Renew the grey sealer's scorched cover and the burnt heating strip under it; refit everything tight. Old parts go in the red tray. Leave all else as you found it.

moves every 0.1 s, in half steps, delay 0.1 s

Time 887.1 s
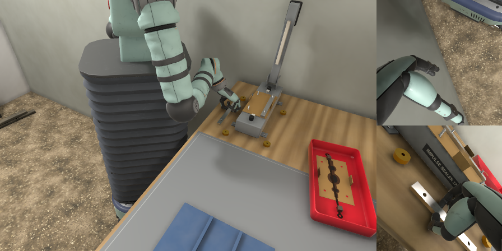C539 R547650459500600500590500456002t515528591i515552592m504534553e499604399 L419715564428567518431429487081t513510603i518411604m503411605e420599540

R502474499e500500506
R502466499498500501500e499500504
R500466500
R500472500
R502482499
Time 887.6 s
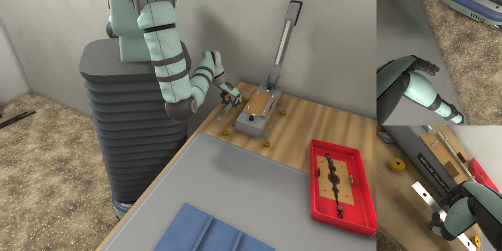C539 R547643459499600499590500456002t515528591i515552592m504534553e498604400 L419715564428567518431429487081t513510603i518411604m503411605e421599540

hold
hold
hold
R500472500
R502446499
R511434501e495506523
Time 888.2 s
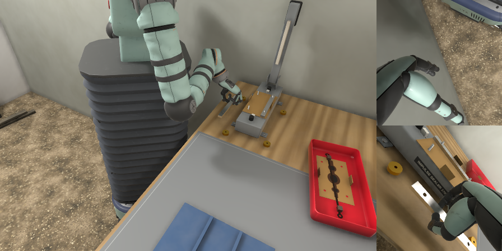C539 R547640459499600498590500456002t515528591i515552592m504534553e497605401 L419715564428567518431429487081t513510603i518411604m503411605e421599540

R528432503
R559452508500498500500
R584478512e567484518
R595494513503498501500e581474509
R590502510e575470503
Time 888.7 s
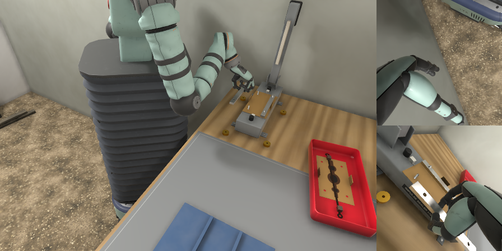C539 R559627460499600499590500457002t515528591i515552592m504534553e503604408 L419715564428567518431429487081t513510603i518411604m503411605e420599540

R557516506502498499500
R522526501
R504518499
hold
hold
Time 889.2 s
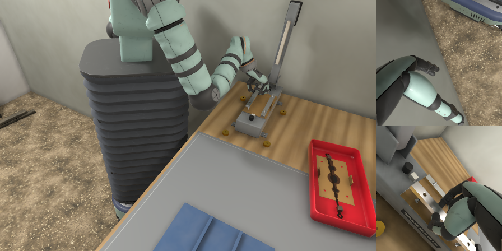C539 R572631462498600500591501458002t515528591i515552592m504534553e515599408 L419715564428567518431429487081t513510603i518411604m503411605e421599540

R499498498
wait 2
R499498498
R499500498
R499502498499500498500
R499504498
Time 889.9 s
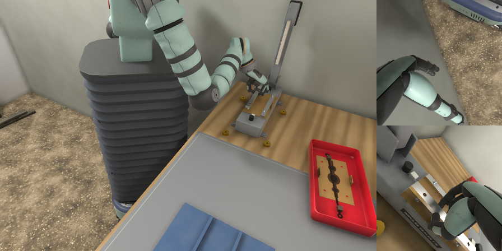C539 R572632462499600500591501458002t515528591i515552592m504534553e514599407 L419715564428567518431429487081t513510603i518411604m503411605e421599540

R500508500
R500510500
R500512500
R500512500
R499508498
